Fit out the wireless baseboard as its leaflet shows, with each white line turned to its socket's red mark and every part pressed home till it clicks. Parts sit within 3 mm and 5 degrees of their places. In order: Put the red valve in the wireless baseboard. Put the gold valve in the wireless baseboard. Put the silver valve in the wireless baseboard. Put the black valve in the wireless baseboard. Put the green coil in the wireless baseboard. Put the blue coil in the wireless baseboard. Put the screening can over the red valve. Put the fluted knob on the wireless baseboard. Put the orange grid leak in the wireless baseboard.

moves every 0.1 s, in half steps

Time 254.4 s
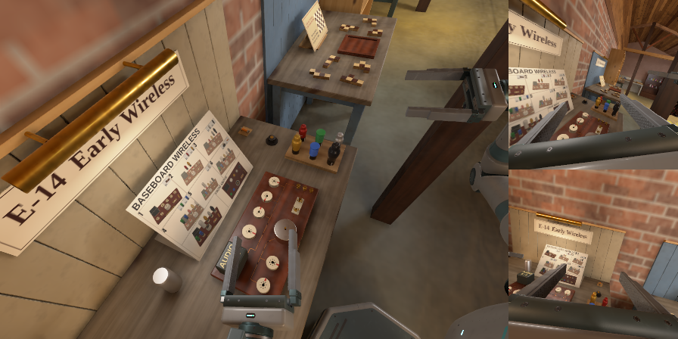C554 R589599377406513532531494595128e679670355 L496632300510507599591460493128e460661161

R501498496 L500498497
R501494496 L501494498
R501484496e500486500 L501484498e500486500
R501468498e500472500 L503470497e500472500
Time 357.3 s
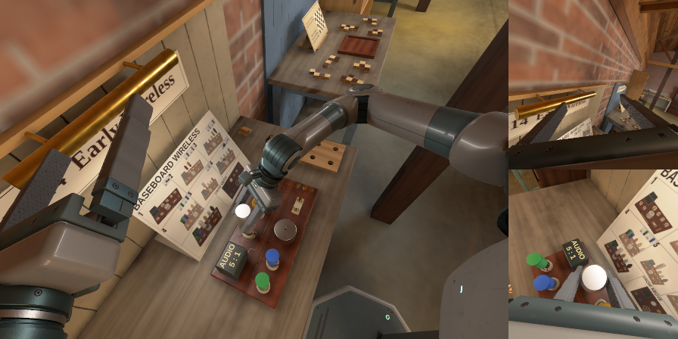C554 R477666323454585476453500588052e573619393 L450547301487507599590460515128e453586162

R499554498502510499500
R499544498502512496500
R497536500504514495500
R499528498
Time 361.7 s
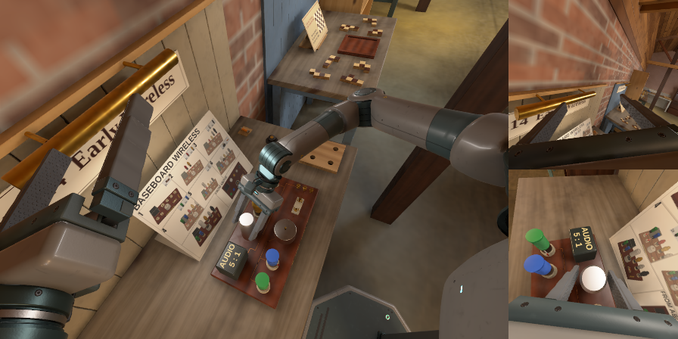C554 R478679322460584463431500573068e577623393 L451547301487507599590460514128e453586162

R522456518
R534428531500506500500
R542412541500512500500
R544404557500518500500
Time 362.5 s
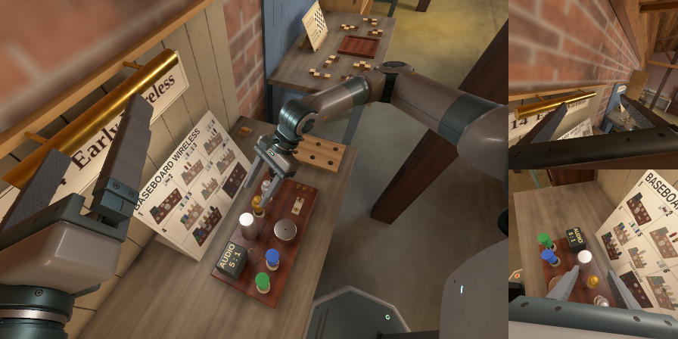C554 R489654341455585471445500583060e593607403 L451547301487507599590460514128e453586162

R516448619502524499500
R517458623502524499500
R519468627502524499500
R522482627502524499500
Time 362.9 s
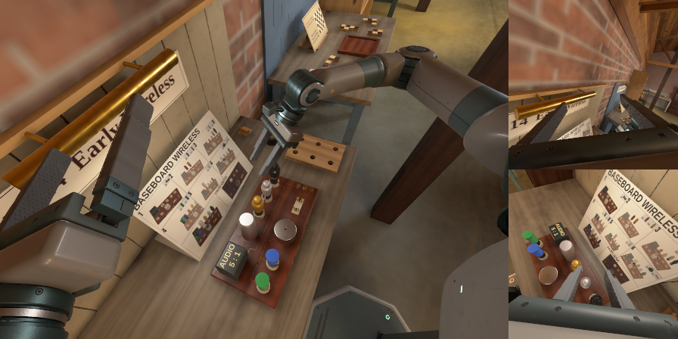C554 R492647363452585478457500590053e605599405 L451547301487507599590460514128e453586162

R525498627502526499500
R528514625500526497500
R531526622502526499500
R533542618502524499500
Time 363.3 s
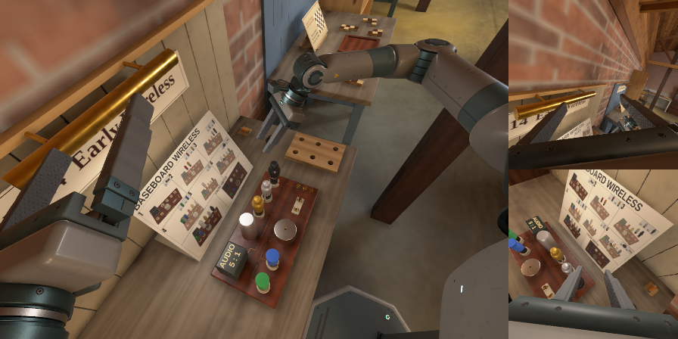C554 R497648385451586485472500596053e615596406 L451547301487507599590460514128e453586162

R537552613502524499500
R539562609502526499500
R539564606502526499500e530496497
R540568603502526499500 L502498496
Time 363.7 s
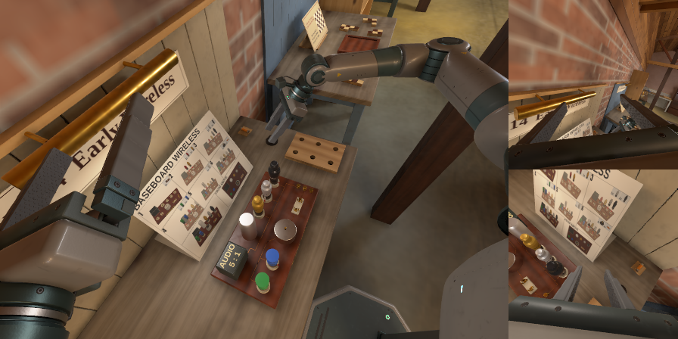C554 R502657402450586491484501599053e623596405 L451547301487507599590460514128e453586162

R538570602502526499500
R536574599502524499500
R532576597502524499500
R523580591502524499500
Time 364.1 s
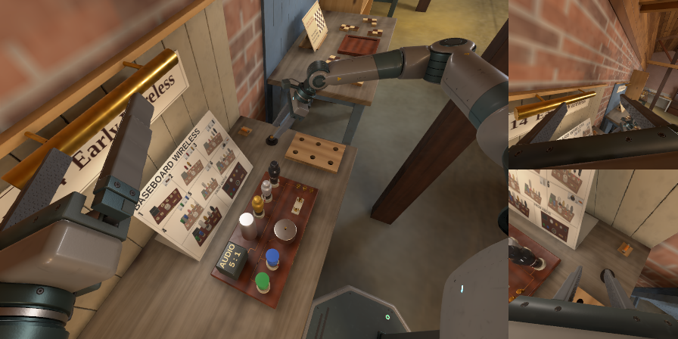C554 R509671422450586500500501600053e625597404 L451547301487507599590460515128e453586162

R514582580502524499500
R501576557502520499500
R491562537502516499500
R491538517502510499500
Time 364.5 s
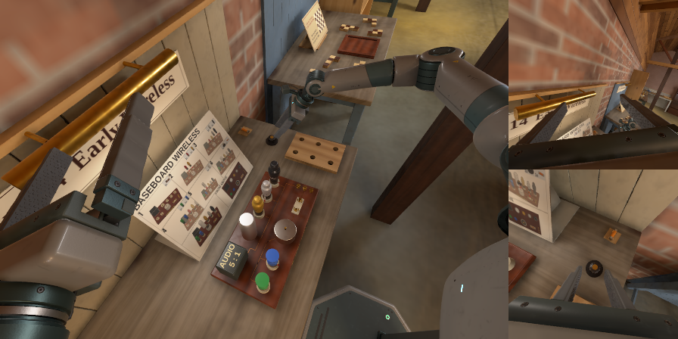C554 R511685434451587505513501599053e622602404 L451547301487507599590460515128e453586162

hold
hold
hold
hold
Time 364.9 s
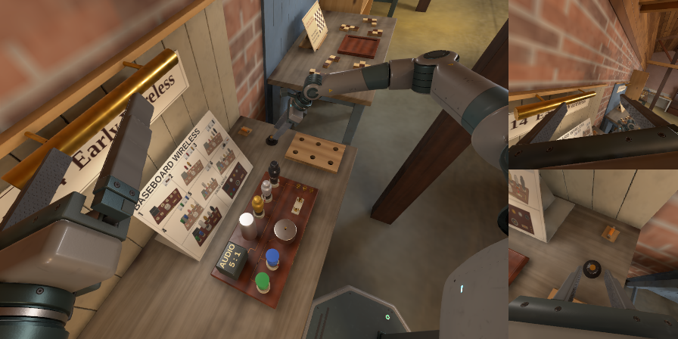C554 R510687435451587507515500599053e620604404 L451547301487507599590460515128e453586162

hold
hold
R499496496
R499496496
hold
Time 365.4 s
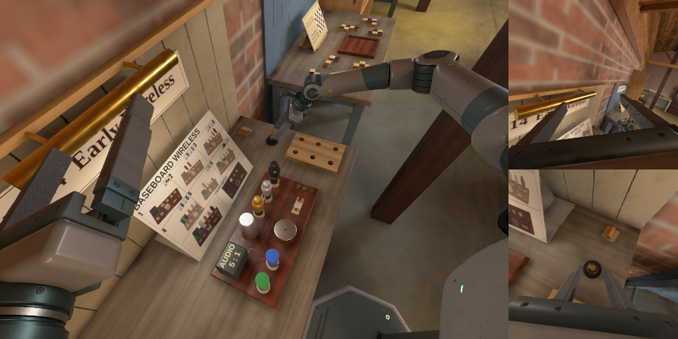C554 R510687435451587507515500599053e620604404 L451547301487507599590460515128e453586162

hold
hold
R492512499
R483528498
R476540498
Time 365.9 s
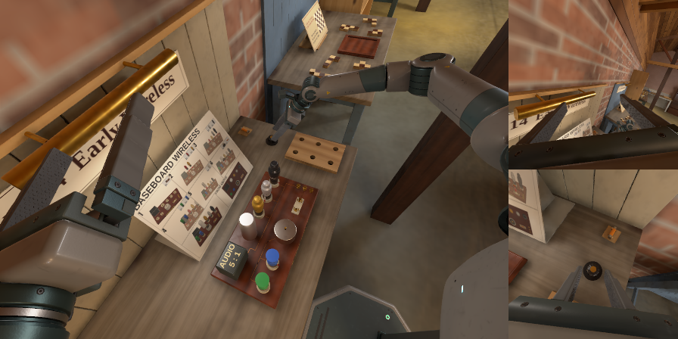C554 R508690435451587507515500599053e618605403 L451547301487507599590460515128e453586162

R476540501
R480534500
R487524500
R494512499
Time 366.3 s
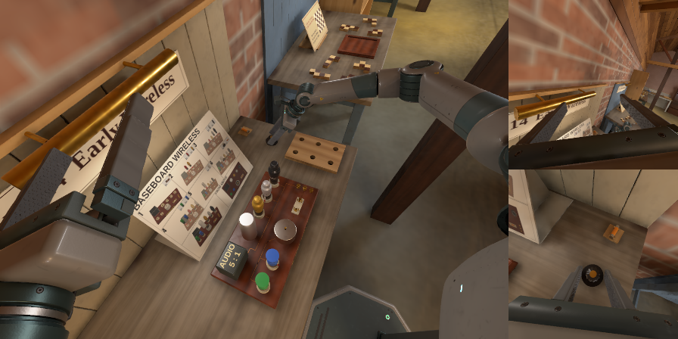C554 R504697436451587507515500599053e613610403 L451547301487507599590460515128e453586162

hold
R500500497
hold
R500498497
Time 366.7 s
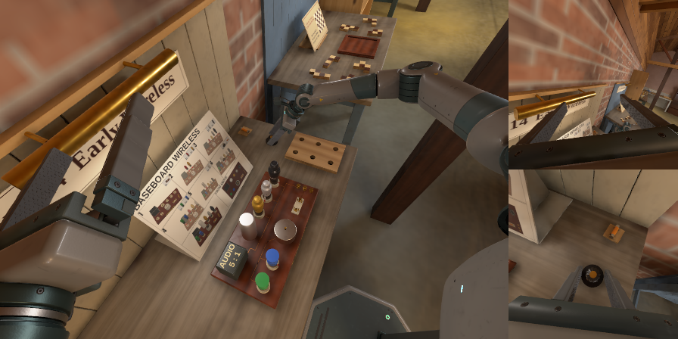C554 R504697436451587507515500599053e613610402 L451547301487507599590460515128e453586162

R500496497500500500460
R500496497500500500460
R500496497500500500460
R500496497500500500490
R500494497500500500490
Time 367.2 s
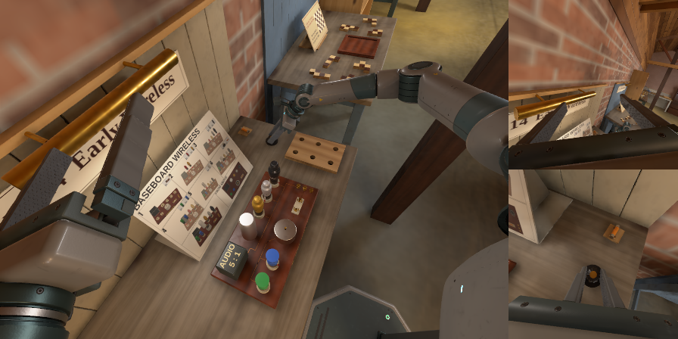C554 R504697436451587507515500599031e613610402 L451547301487507599590460515128e453586162

R500484497500500500490
R502468496501498502500
R504444492501492502500
R507424479500484500500
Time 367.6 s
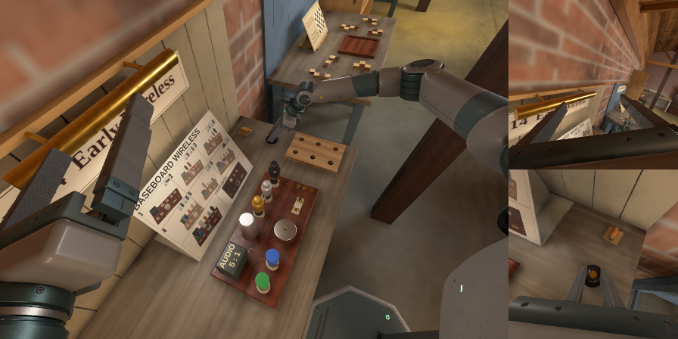C554 R504694436451587507514500599031e614609403 L451547301487507599590460515128e453586162

R516412455500476500500
R525414428500470500500
R535430402500468500500
R540448385499466498500
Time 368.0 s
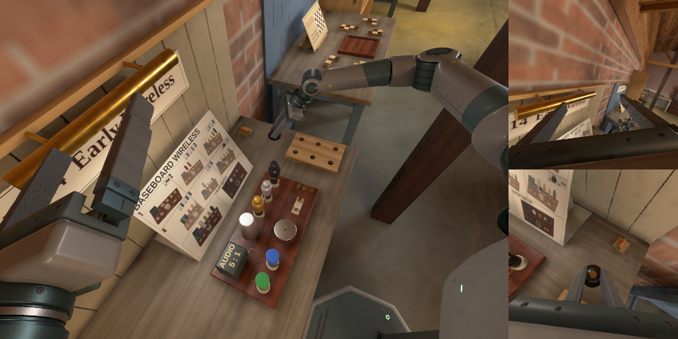C554 R507679426450587500498499600031e622601404 L451547301487507599590460514128e453586162

R543470376497466500500
R545484372497464500500
R544492370497464500500
R544494370498464501500
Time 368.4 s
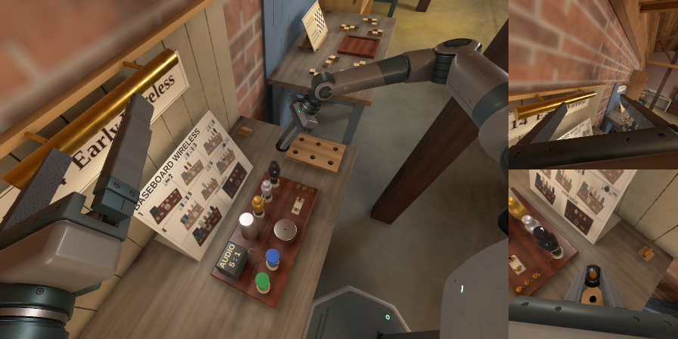C554 R515675404452587489478500598031e630596403 L451547301487507599590460514128e453586162

R542494369500466500500
R540492365499466498500
R533486366499466498500e503496500
R524482365497464500500e491502502
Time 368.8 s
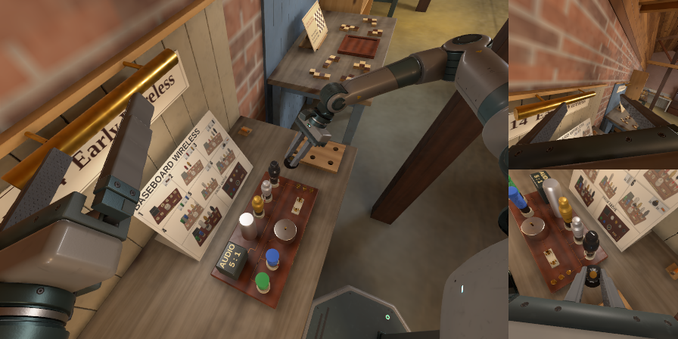C554 R521674382455587480459499591031e634594403 L451547301487507599590460514128e453586162

R513476366497464500500e475510504
R503470366497464500500e461520505
R492466369499466498500e445528507
R483460374500466500500
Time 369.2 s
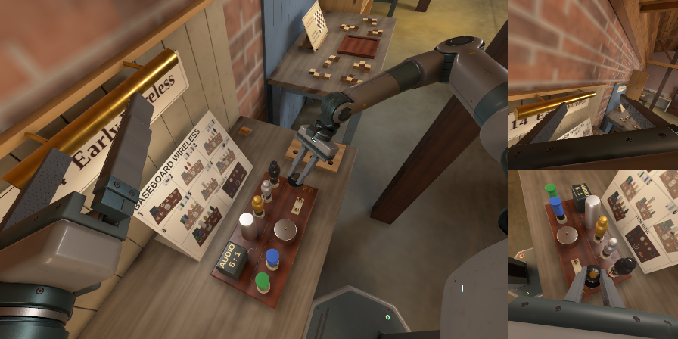C554 R522670359460587471441500580031e629596404 L451547301487507599590460515128e453586162

R473458377500466500500
R467456379500466500500
R463466380500466500500
R461482381500466500500
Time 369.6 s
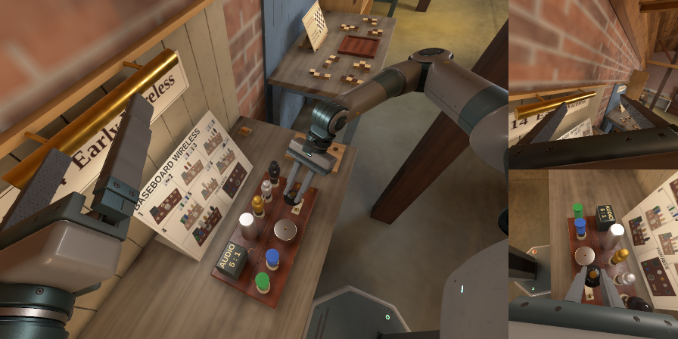C554 R516663339467587464426500567031e613603404 L451547301487507599590460515128e453586162

R468514396498468501500
R475540416498472501500
R487554447498478501500
R495552471500482500500e467528487
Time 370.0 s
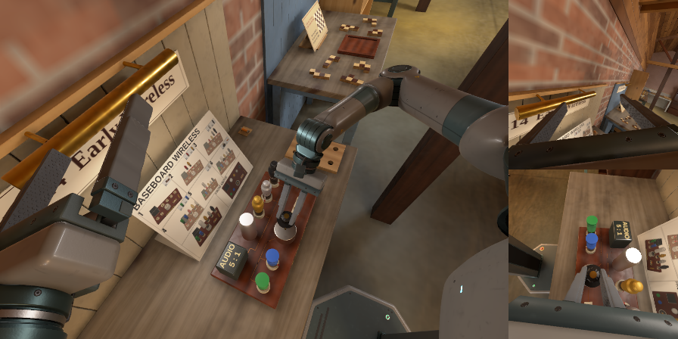C554 R511668323474587458415500553031e597613401 L450547301487507599590460515128e453586162

R501534489
R502516496
hold
hold
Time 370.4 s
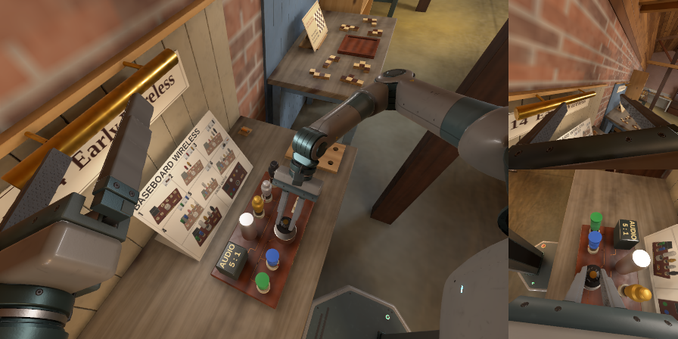C554 R511672322476587457413500549031e596614401 L451547301487507599590460515128e453586162

hold
hold
hold
R503498500
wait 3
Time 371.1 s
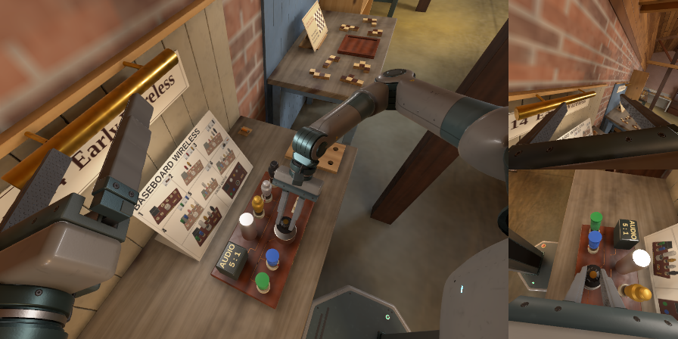C554 R511672322476587457413500549031e596614401 L451547301487507599590460515128e453586162

R503506498
R503514498
R503518498
R502518499
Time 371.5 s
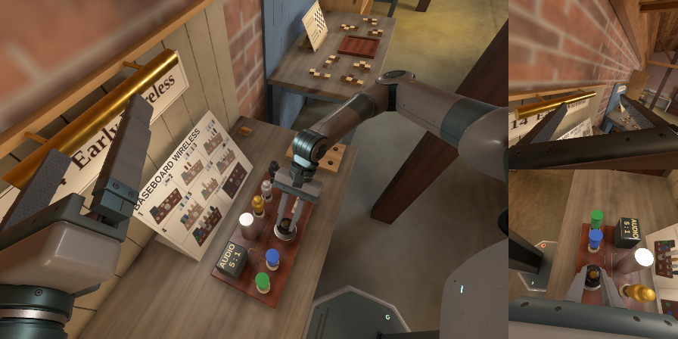C554 R511675322476587457413500549031e596615401 L451547301487507599590460514128e453586162

R502514499
R502512499
R502510499
R502508499
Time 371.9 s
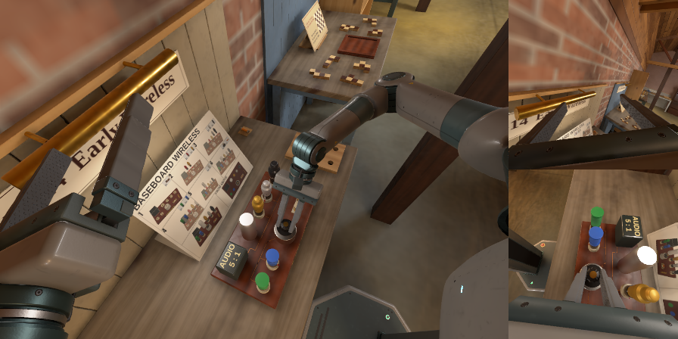C554 R511677322476587457413500549031e597616400 L451547301487507599590460514128e453586162

R502506499
hold
hold
hold
R502508499
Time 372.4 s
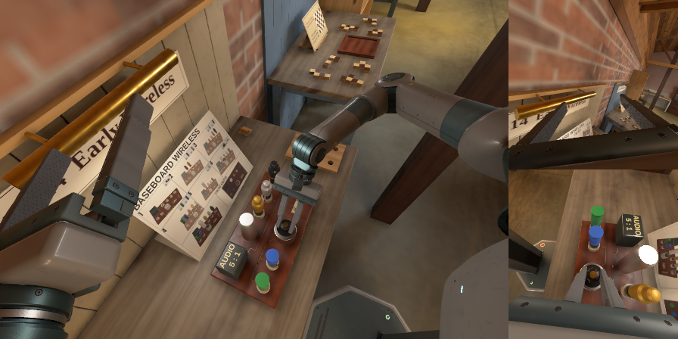C554 R511678322476587457413500549031e597617400 L451547301487507599590460514128e453586162

R502518499
R502528499
R502530499
R503528500
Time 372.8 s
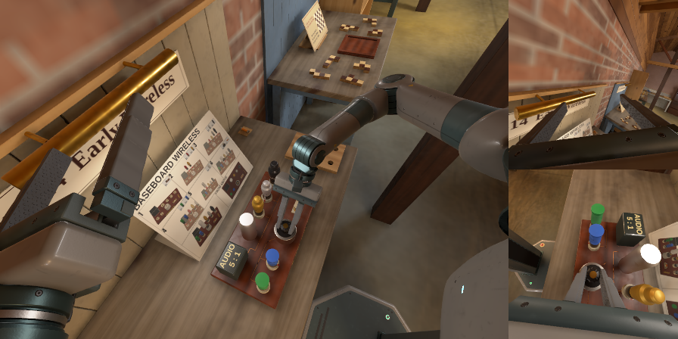C554 R511680322476587456413500548031e597618400 L451546301487507599590460514128e453586162

hold
R502514499
R503504500
R502496499
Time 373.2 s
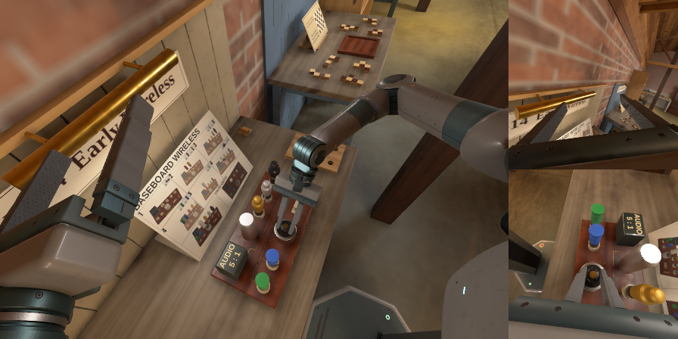C554 R511680322475586456413500549031e598618400 L451547300487507599590460514128e453586162

R502490499
hold
R502488499
hold
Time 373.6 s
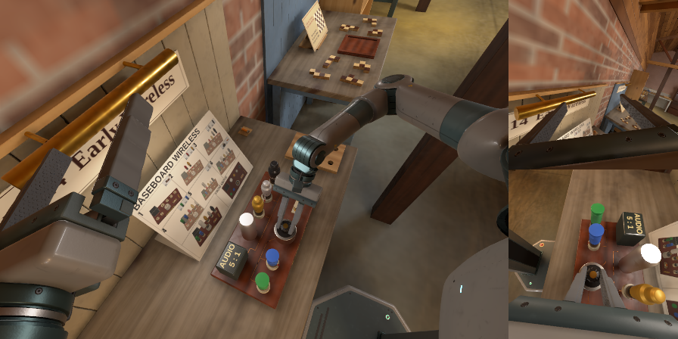C554 R511680322476587457413500549031e597618400 L450547301487507599590460515128e453586162

hold
R502488499500500500517
hold
hold
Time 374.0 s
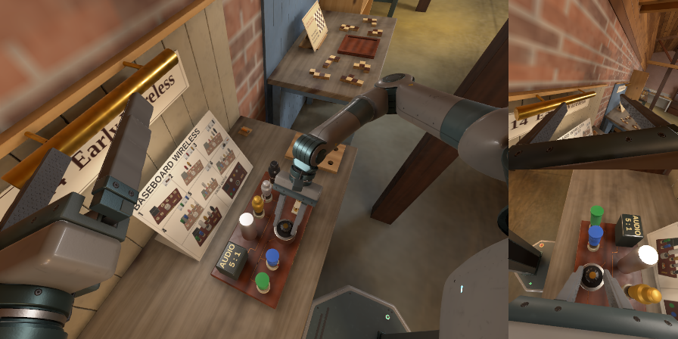C554 R511678322475587457413500549048e597617400 L451546301487507599590460514128e453586162

R504502499
hold
hold
hold
hold
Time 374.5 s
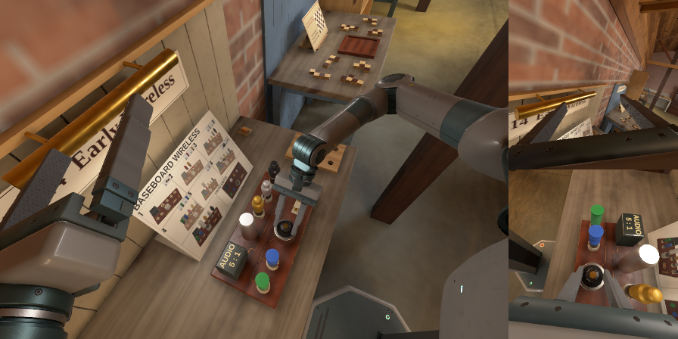C554 R511679322476587457413500549048e597617400 L450547301487507599590460515128e453586162

R502474499
R499446506500504500500
R492418529500516500500
R484408555500530500500
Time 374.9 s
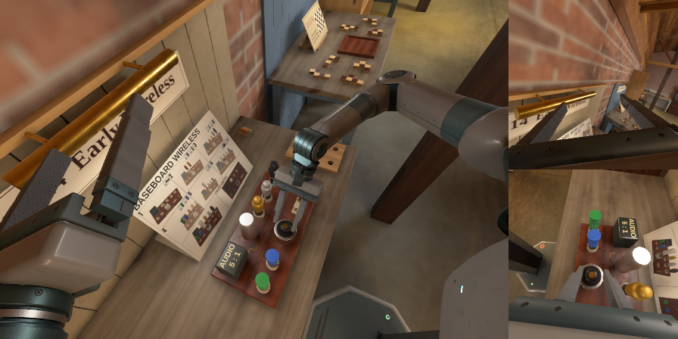C554 R510672324475587457414500551048e597614401 L451547301487507599590460514128e453586162

R476412584500538500500
R471420603498540501480
R467432617498542501500e539448515
R465442625500542500500
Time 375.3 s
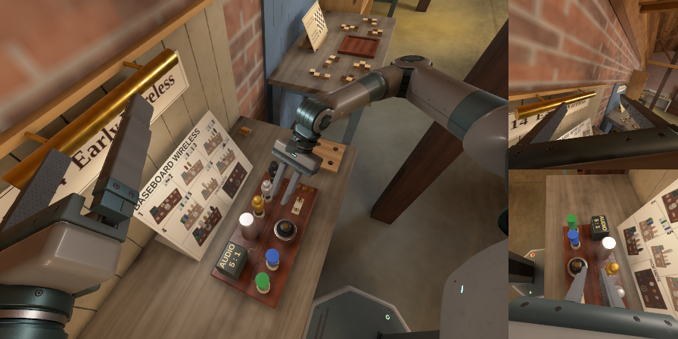C554 R506658340465587464428500570028e604605404 L451547301487507599590460514128e453586162

R464448627500542500500
R465452628500542500500
R466456630500542500500
R466464633501544502500
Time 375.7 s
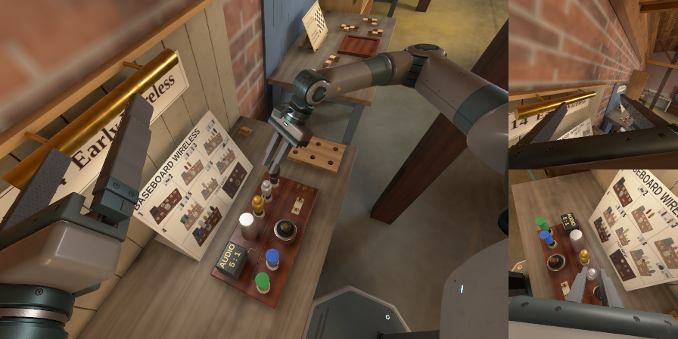C554 R500649363458587473448501586028e609599405 L451547301487507599590460515128e453586162

R466476635501544502500
R466490635501542502500
R468508636501542502500
R470522634501542502500
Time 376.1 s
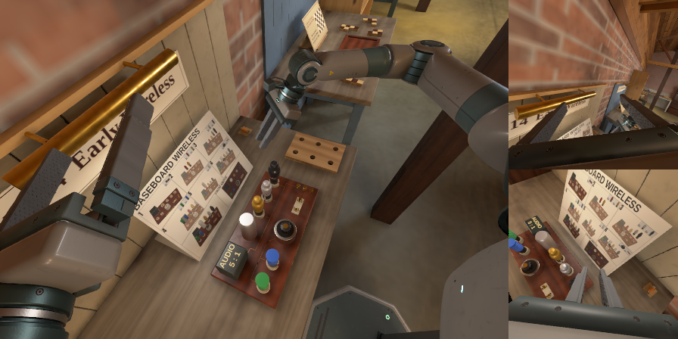C554 R494647387452586485472501596028e611597406 L451547301487507599590460515128e453586162

R472540630501544502500
R474552626503544500500e480514497
R476562622503542500500
R477568621504542502500
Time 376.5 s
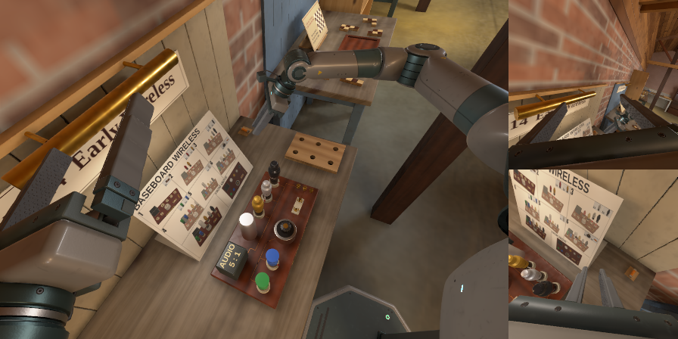C554 R489655409450586497497501600028e608599405 L451547301487507599590460515128e453586162

R479572620504542502500
R478576616503544500500
R479578613503544500500
R476580610503544500500
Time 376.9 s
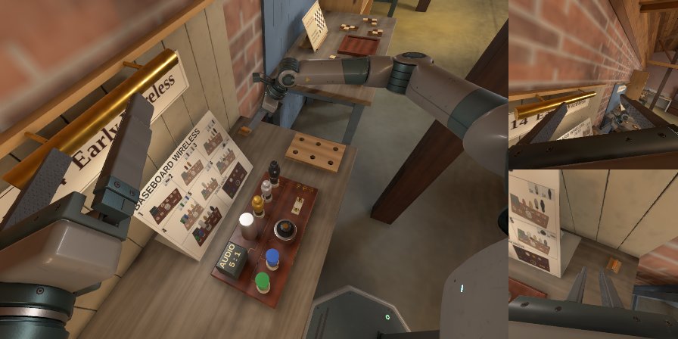C554 R485668431451586510522501598028e602605404 L451547301487507599590460515128e453586162

R473582602504542502500
R471582590503538500500
R473574569503532500500
R476560547503526500500
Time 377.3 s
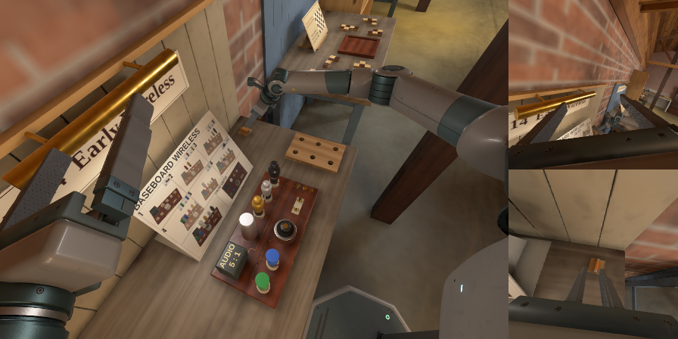C554 R481682448454586521544501590028e590612401 L451547301487507599590460515128e453586162

R484538522503516500500
hold
R499504498503504500500
hold
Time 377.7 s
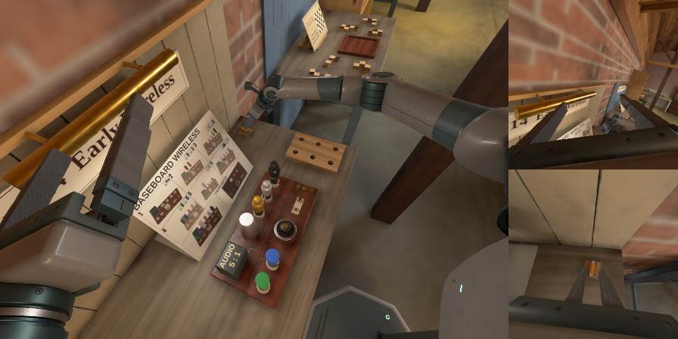C554 R479687451456586525550500586028e586614399 L451547301487507599590460515128e453586162

hold
hold
R500496497
hold
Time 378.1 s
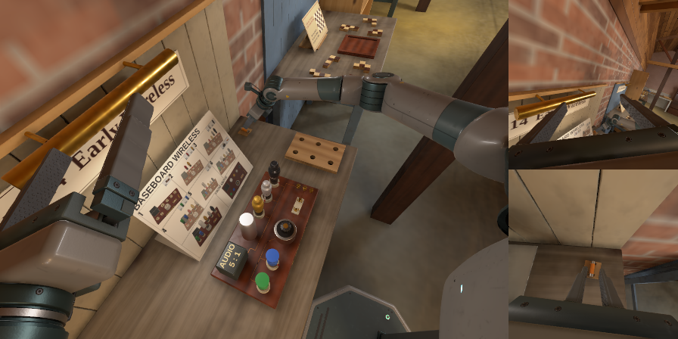C554 R478688451456586526551500586028e585614399 L451547301487507599590460515128e453586162

hold
R500494497
hold
hold
hold
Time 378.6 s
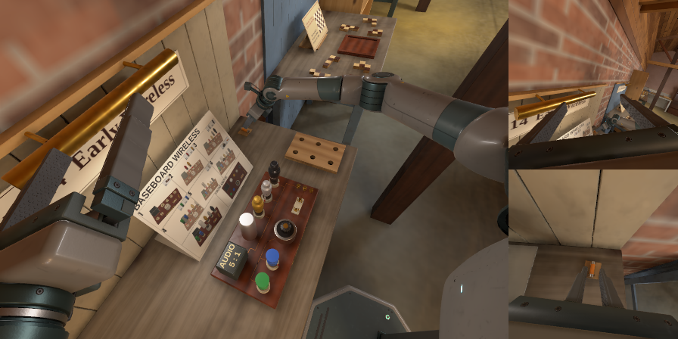C554 R478687451456586526551500586028e585614399 L451547301487507599590460515128e453586162

R493512501
R485528504500502500500
R479540506500504500500
R479540509
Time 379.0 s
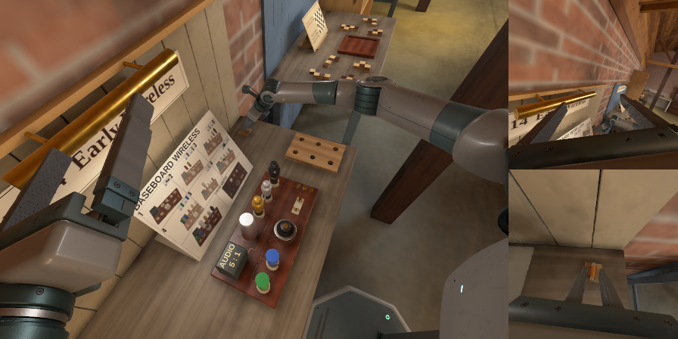C554 R476692452456586526552500586028e581616397 L451547301487507599590460515128e453586162

R483534508
R489524506501502502500
R495512504
hold
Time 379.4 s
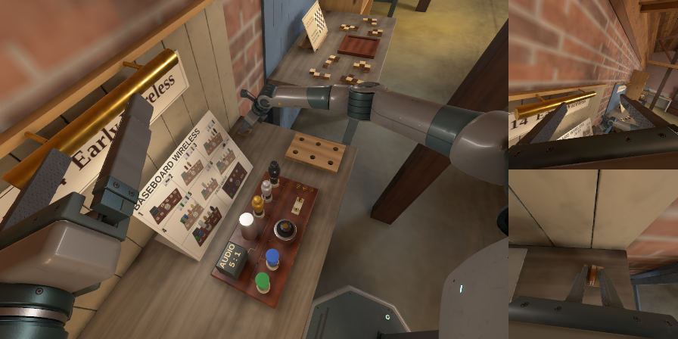C554 R473697453456586527553500585028e576619395 L451547301487507599590460515128e453586162

hold
hold
hold
R500496497500500500472
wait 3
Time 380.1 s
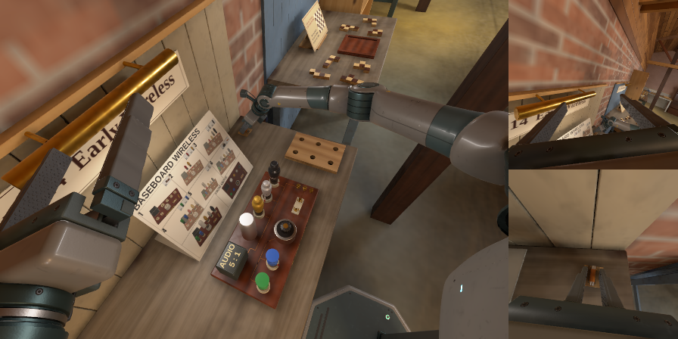C554 R473697453456586527553500585028e576619395 L451547301487507599590460515128e453586162

hold
hold
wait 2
R503490498
R503476498
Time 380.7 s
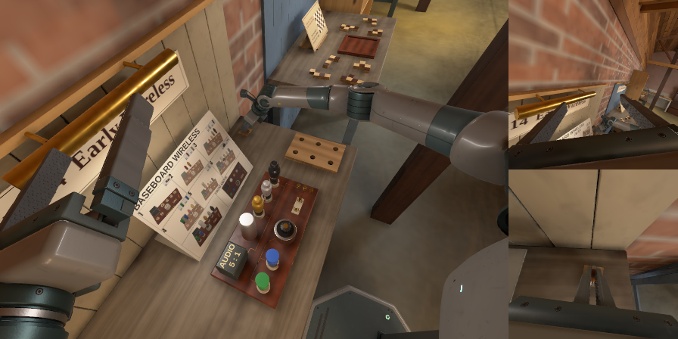C554 R473696453456586527553500585010e576619395 L451547301487507599590460515128e453586162

R504454495500496500500
R503432488500486500500
R509410475500474500500
R517394459500464500500
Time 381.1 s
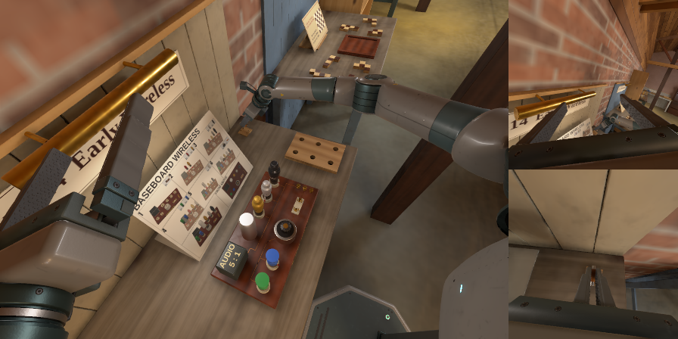C554 R474685451454586523545500589010e580615398 L451547301487507599590460514128e453586162

R525388440500460500500
R534392423499456498500
R541402410497456500500
R547410400497454500500
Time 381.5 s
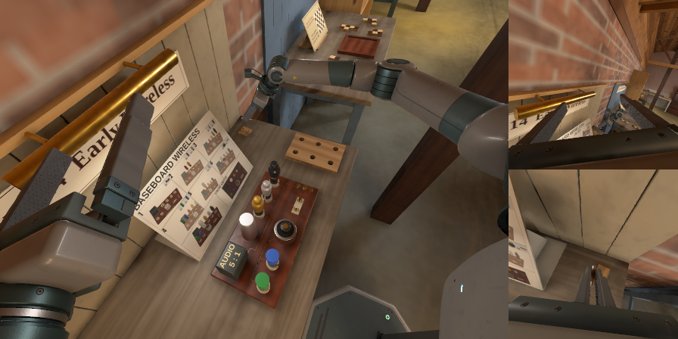C554 R479667439450586512521499598010e593607403 L451547301487507599590460514128e453586162

R549418394497456500500
R551422390497454500500
R551428387497456500500
R555434384497454500500
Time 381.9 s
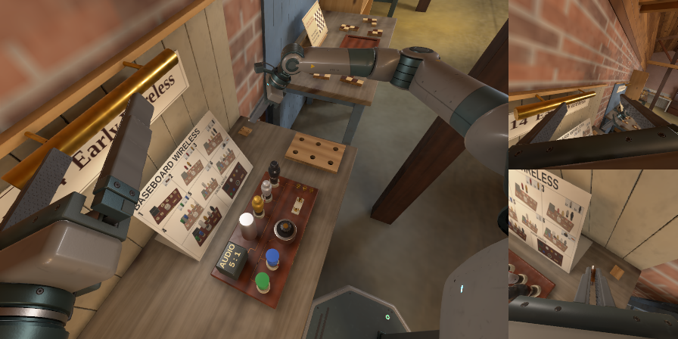C554 R488654420448585498495499600010e605601405 L451547301487507599590460514128e453586162

R557444380499456498500e548468506
R560456378499454498500
R562470374499456498500
R563486373497454500500
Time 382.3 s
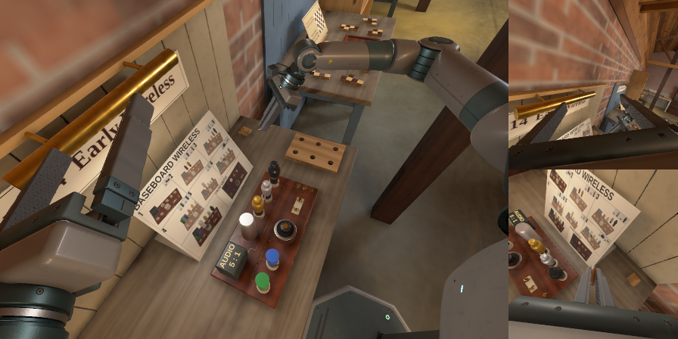C554 R498647400451586485470499595010e615595406 L451547301487507599590460514128e453586162

R563502373497456500500
R563516373497454500500
R563532375497456500500
R563542378497456500500
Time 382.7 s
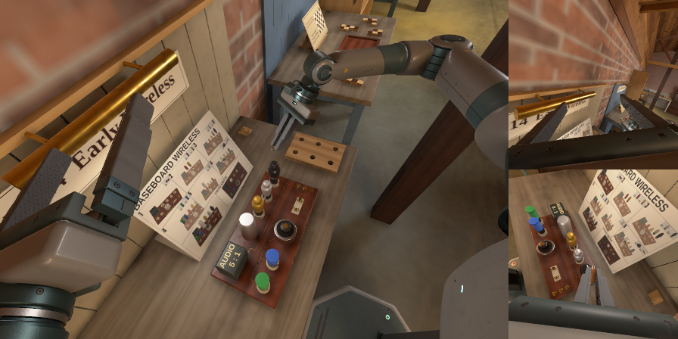C554 R507649381455586474448499586010e622594405 L451547301487507599590460514128e453586162

R562552381497456500500
R560558385499456498500
R557568390499456498500
R553578398500456500500
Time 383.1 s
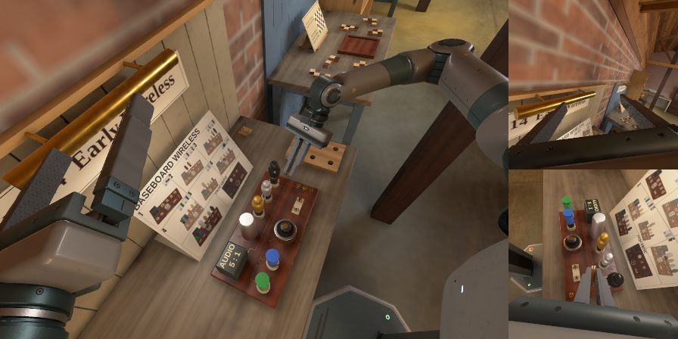C554 R518661359465586462426500567010e624597404 L451547301487507599590460514128e453586162

R547588413500456500500
R538592435500460500500e476538496
R527586456499466498500
R518572474500474500500
